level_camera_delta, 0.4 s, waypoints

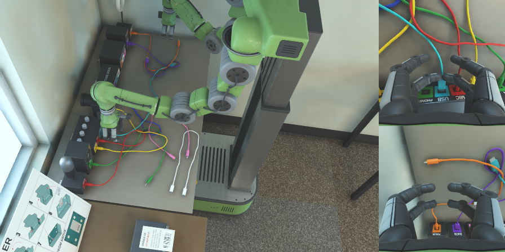R -10 1263 1421, -1 100 0, -11 0 -99, 20, tips 18 -18 131, 18 18 131, -18 18 130, -18 -18 130. L -218 1308 827, 9 99 -12, -12 -11 -99, 38, tips 19 23 142, 18 -31 146, -18 -7 132, -18 8 132. Base. Camera 1337, 6 82 56, 100 -8 0

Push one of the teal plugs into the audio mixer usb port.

R500500500500500500501t500501499i500501500m500500500r500500500 L488498501500500501505t500505503i500500500m500508495r500492495 B500500500
